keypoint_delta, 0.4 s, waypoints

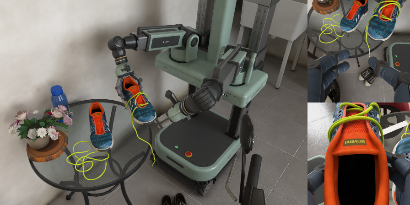R -100 878 1119, 30 80 -52, -88 1 -48, 73, tips 0 -48 145, 12 43 146, -12 42 146. L 39 771 826, -50 75 43, 66 1 75, 30, tips 0 24 145, 12 -23 147, -12 -23 147. Camera 1758, 0 64 77, 100 -1 0

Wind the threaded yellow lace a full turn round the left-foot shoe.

R476580527475507490496506515t500526496i500478496m500478497 L500500500497500496503500503t500500500i500500500m500500500
